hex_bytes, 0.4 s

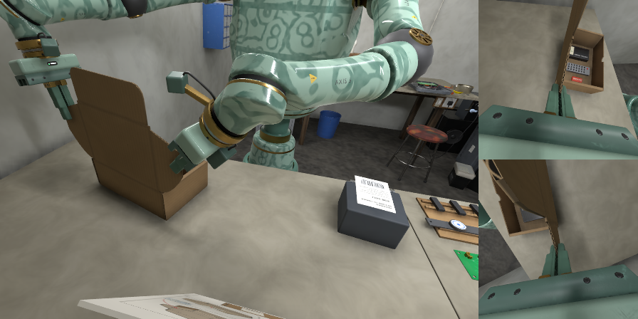R -379 227 521, 19 98 -10, -47 0 -88, 2. L -92 242 358, -58 76 31, 49 1 87, 3. Base. Camera 414, 3 53 85, 100 -6 0

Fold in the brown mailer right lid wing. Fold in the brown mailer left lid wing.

80A7DA8037D08018E0FFB8038288008987EA75EFFE800800800
